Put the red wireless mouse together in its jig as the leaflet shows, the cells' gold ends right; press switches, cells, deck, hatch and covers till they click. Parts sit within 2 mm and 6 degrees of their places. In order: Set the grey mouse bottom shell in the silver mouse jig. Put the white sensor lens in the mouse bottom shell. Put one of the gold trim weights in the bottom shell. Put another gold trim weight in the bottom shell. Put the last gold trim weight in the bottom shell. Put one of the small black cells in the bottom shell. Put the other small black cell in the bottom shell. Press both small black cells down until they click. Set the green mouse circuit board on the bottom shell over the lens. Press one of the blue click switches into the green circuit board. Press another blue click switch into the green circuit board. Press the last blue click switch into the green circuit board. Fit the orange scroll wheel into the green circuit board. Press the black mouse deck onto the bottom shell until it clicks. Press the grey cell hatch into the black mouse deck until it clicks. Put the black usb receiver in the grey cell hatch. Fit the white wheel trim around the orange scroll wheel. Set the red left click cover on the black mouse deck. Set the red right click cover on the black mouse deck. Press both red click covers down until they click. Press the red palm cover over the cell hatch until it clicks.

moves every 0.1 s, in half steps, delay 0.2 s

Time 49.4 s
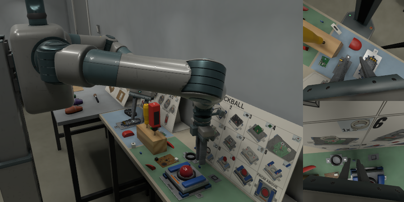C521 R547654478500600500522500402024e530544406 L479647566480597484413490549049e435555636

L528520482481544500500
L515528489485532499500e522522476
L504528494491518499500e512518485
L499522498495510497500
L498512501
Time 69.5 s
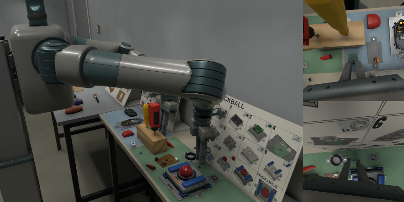C521 R547654478500600500522500402024e530544406 L510656551484598491449500586014e460562610

L443396559
L423406580498504501500
L407424596499506503500
L398458605499506503500e404468591
L395490610501506502500e397482584
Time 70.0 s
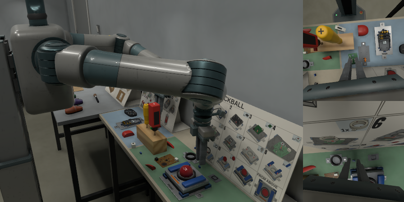C521 R547654478500600500522500402024e530544406 L502638559485599491450500587014e452550622

L400526605501506502500
L409550595501506502500
L424566578
L440570562501504502500
L460566538
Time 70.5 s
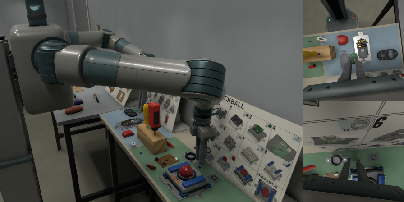C521 R547654478500600500522500402024e530544406 L481637580484598491454500589014e430547640

L477560520
L492544507
L497532503
hold
L497506499499500498500
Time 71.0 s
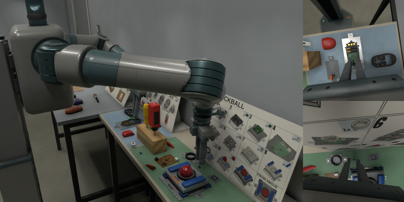C521 R547654478500600500522500402024e530544406 L473650589483598492456500590014e422554644

hold
hold
hold
L500502500
L500504500
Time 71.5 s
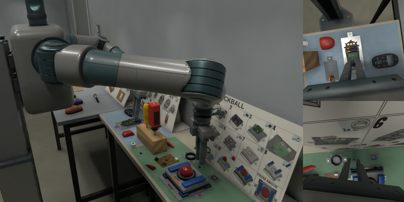C521 R547654478500600500522500402024e530544406 L473653589484598492456500590014e421556644

hold
L497504499
hold
L497502499
L498502501
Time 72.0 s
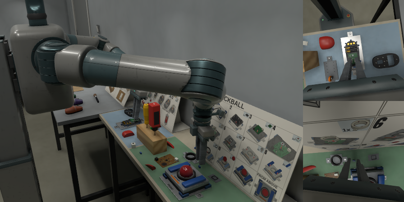C521 R547654478500600500522500402024e530544406 L473654589484598492456500590014e422556643

L498504501
L498506501500502500500
L497506499
hold
hold
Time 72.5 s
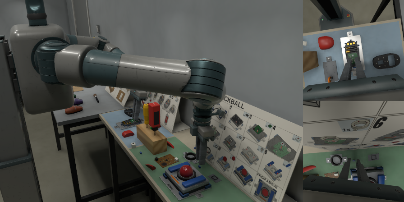C521 R547654478500600500522500402024e530544406 L473655589484598492456500590014e422557643

L497500499500500500510
L497498499500500500506
hold
L498494501
L498486501
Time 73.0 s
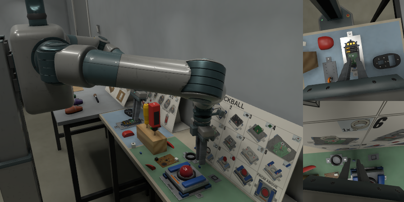C521 R547654478500600500522500402024e530544406 L473655589484598492456500590020e422557643

L497472499
L496454495e503472503
L492440484
L481448456501500497500
L469464424503498497503
